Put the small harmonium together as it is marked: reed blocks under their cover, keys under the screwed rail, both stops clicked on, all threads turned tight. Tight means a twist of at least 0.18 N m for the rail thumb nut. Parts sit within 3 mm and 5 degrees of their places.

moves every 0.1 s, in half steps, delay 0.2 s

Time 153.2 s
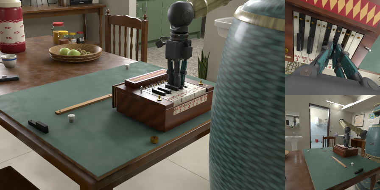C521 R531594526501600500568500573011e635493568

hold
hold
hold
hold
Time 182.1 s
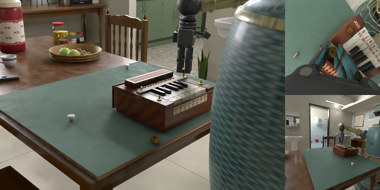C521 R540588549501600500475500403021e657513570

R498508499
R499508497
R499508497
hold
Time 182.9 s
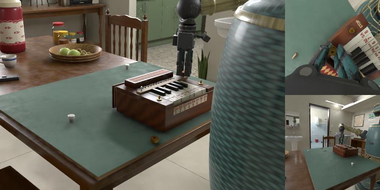C521 R540591549501600500475500403021e656514571

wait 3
R500498500500526500490
R500498500500556500500
R500500500500580500500
R500500500500594500500
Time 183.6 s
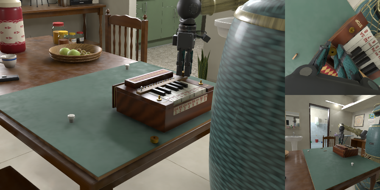C521 R540591549501600500468500405021e656514571

R500500500499600502500
R500500500499602502500
R500500500500602500500
R500500500500602500500
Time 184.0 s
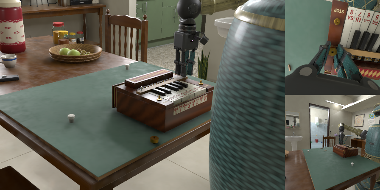C521 R540591549500600500417500445021e656511570

R500500500500602500500e498490496
R500500500500604500500
R500500500500608500500
R500500500500608500500
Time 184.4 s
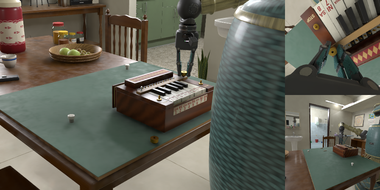C521 R540591549500600500401500517021e656508569

R500500500500608500500
R500500500500608500500e497484493
R500500500500608500500
R500500500500608500500
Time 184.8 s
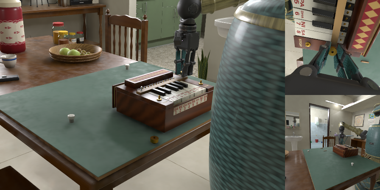C521 R540591549500600500443500582021e655504567

R500500500500608500500
R500500500500606500500
R500500500500606500500
R500500500500608500500e497478491
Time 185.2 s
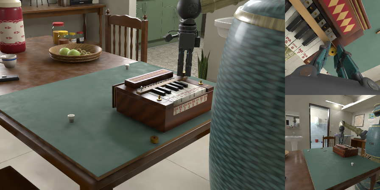C521 R540591549500600500520500598021e654499565

R500500500500606500500
R500500500500608500500
R500500500500606500500
R500498500500606500500
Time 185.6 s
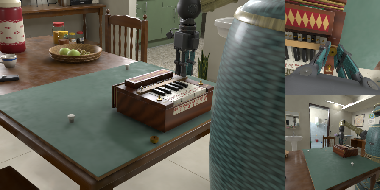C521 R540591549501600500584500555021e653494563

R502498501500606500500e491468485
R502498501500608500500
R502498501500594500500
R502498501500576500500
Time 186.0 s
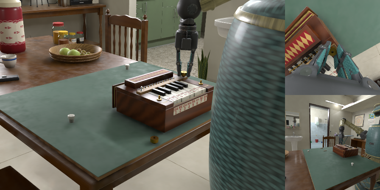C521 R540591549501600500598499478021e650486560

R502498501501548498500
hold
hold
R500500500500500500500
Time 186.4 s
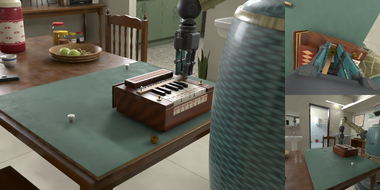C521 R540591548500600499571499430021e648480556

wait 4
R500500500500500500500
hold
hold
hold
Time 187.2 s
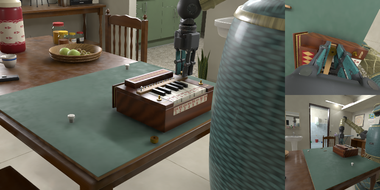C521 R540591548500600499569499428021e647479556

R500500500500500500510
hold
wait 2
R498498499500488500500
R500498500501464498500
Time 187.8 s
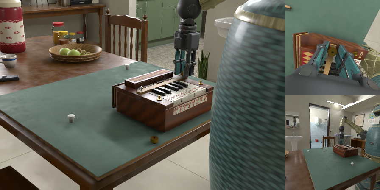C521 R540591549500600499569499428031e647479556

R500500500501438498500
R500500500500414500500
R501500498500400500500
R501500498500394500500
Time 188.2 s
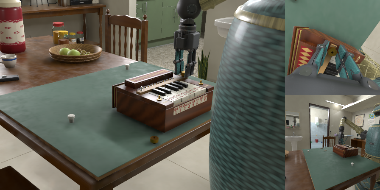C521 R540591549501600500581499442031e648482557

R498500499500394500500
R498500499500394500500
R498500499500392500500e514540519
R501500498500392500500
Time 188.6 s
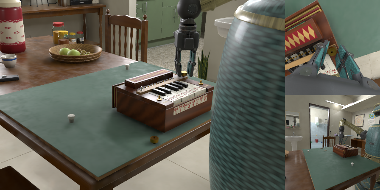C521 R541591549501600500598499521031e651489561

R498500499500394500500
R498500499500394500500
R498498499500392500500
R501500498500394500500
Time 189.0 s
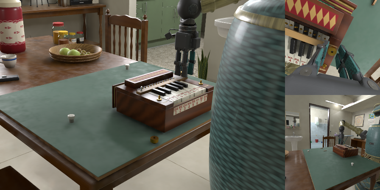C521 R541591549501600500553500585031e653497565

R500500500500394500500
R498500499500392500500
R498500499500392500500
R501500498500394500500
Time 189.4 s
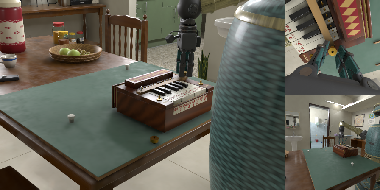C521 R541591549500600500477500597031e655502566

R500500500500394500500
R498500499500394500500
R498498499500394500500e502522508
R499498497500396500500
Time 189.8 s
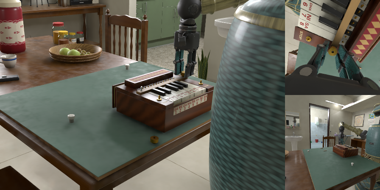C521 R541591549500600500414500551031e656506568

R500500500500398500500
R500500500500398500500
R498500499502400501500
R499500497502398501500
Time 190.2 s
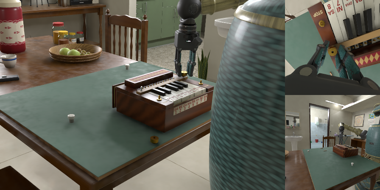C521 R541591549500600499403500476031e656510569

R499500497501400498500
R498500499500414500500
R500500500500432500500
R500498500500462500500
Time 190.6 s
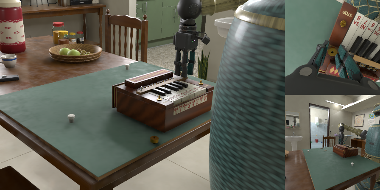C521 R540591549500600500445500416031e656512570

hold
R498500499
R501500498500500500469
hold
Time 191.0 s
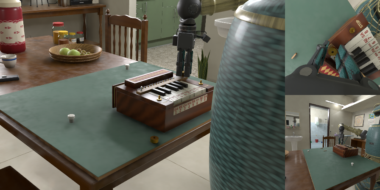C521 R540591549500600500475500403031e656513571

hold
hold
R498500499500504500500
R498500499500526500500
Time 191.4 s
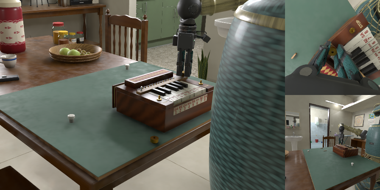C521 R540591549500600500475500403021e657513571

R498500499500554500500
R500500500500578500500e499494497
R500500500500594500500
R500500500500600500500
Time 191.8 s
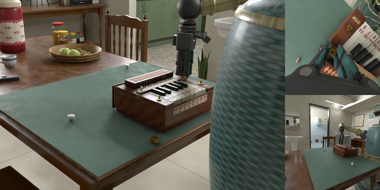C521 R540591549500600500462500407021e657512570

R500500500500602500500
R500500500500602500500e495492497
R500500500500602500500
R500500500500602500500
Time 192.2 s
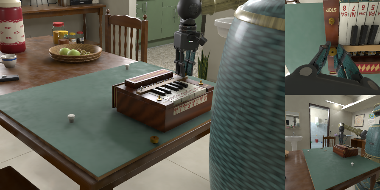C521 R540591549500600500412500453021e656510569

R500500500500604500500
R500500500500608500500
R500500500500608500500
R500500500500606500500
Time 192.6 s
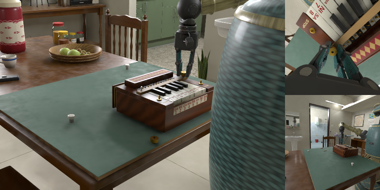C521 R540591549500600500407500536021e656507569

R500500500500608500500e499486494
R500500500500606500500
R500500500500608500500
R500500500500608500500
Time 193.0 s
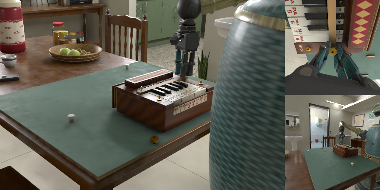C521 R540591549501600500452500588021e655503567

R500500500500608500500
R500500500500606500500
R500500500500606500500e494478491
R500500500500606500500
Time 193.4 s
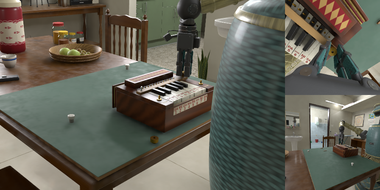C521 R540591549500600500539500592021e654498565

R500500500500606500500
R500500500500608500500
R500500500500608500500
R500500500500606500500e489468484
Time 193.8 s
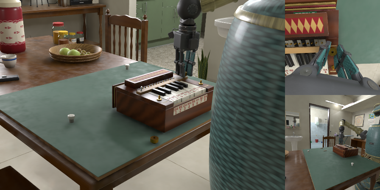C521 R540592549500600500589500546021e652492563

R500500500500606500500
R502500501500594500500
R502500501500576500500
R502500501500548500500
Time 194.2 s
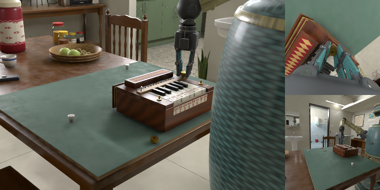C521 R540592548500600500592499460021e649485559

R502500501500520500500
hold
hold
R500500500500500500500
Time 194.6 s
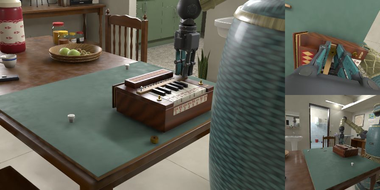C521 R540592548500600499570499429021e648480556

hold
hold
hold
R500500500500500500500
hold
hold
hold
R500500500500500500510
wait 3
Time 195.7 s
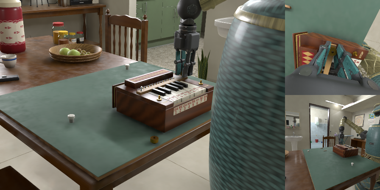C521 R540592548500600499569499428021e648480556

R498498499500498500500
R500498500501476498500
R500500500503450499500
R500500500502424501500
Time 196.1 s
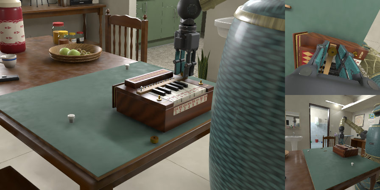C521 R540592549500600499571499430031e648480556

R501500498500406500500
R501500498500396500500
R498500499500394500500
R498500499500394500500e511540519
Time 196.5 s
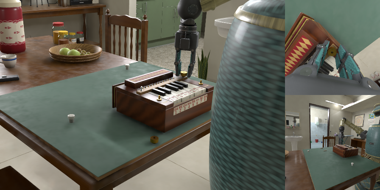C521 R541592549500600500598500482031e650485559

R500500500501394498500
R498500499500392500500
R499500497500394500500
R501500498500394500500
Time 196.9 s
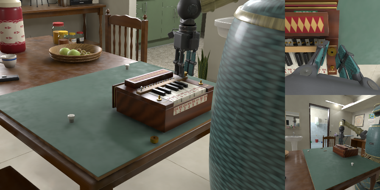C521 R541592549501600500581500558031e653493563

R500500500500394500500
R498500499500394500500
R498500499500394500500e504528512
R498498499500392500500
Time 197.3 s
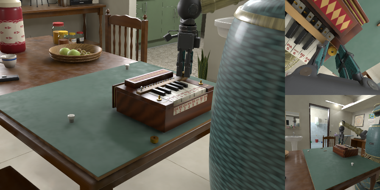C521 R541592549500600500516500599031e654499565

R500500500500394500500
R500500500500394500500
R499500497500394500500
R499500497502392501500
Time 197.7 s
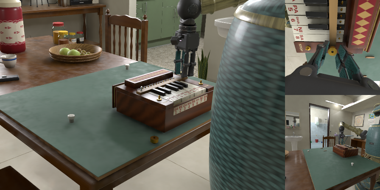C521 R541592549500600499441501581031e655504567

R498500499502392501500
R500500500500394500500
R500500500501398498500
R498498499501398498500e500518507
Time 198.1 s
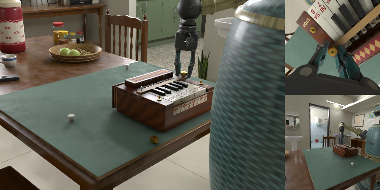C521 R540592549500600500401500514031e656508569

R499498497500398500500
R498500499500398500500
R500500500500398500500
R498500499500406500500
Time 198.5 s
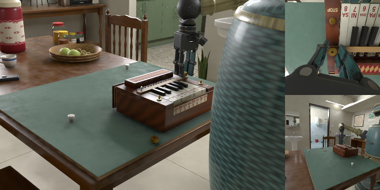C521 R540591549500600500418500442031e656511570

R501500498500422500500
R501500498500446500500
hold
R498498499500494500500
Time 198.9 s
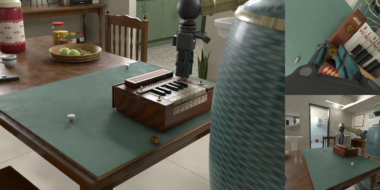C521 R541592549500600500469500405031e657514571

hold
R498500499500500500469
hold
hold
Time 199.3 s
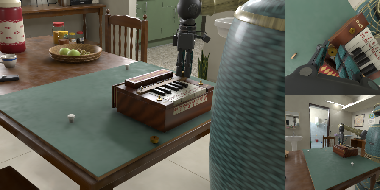C521 R540591549500600499475500403031e657514571

hold
R501498498500516500500
R501498498500540500500
R501498498500566500500
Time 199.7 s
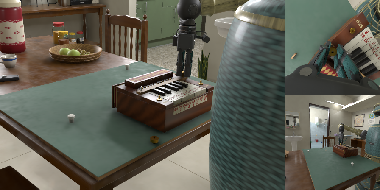C521 R540592549500600499474500403020e657514571

R501498498500586500500
R500498500500600500500
R498498499500602500500e497490498
R498498499500602500500
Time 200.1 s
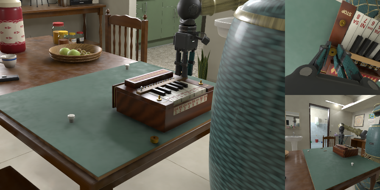C521 R540592549500600500429500430020e657512570

R500498500500602500500
R501498498500602500500
R500498500500604500500
R500498500500606500500
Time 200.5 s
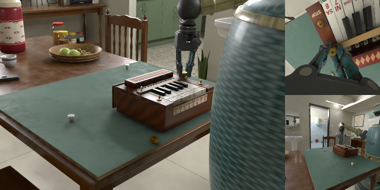C521 R540592549500600500400500499020e656509569

R500498500500606500500
R500498500500606500500e499488494
R500500500500606500500
R500500500500608500500
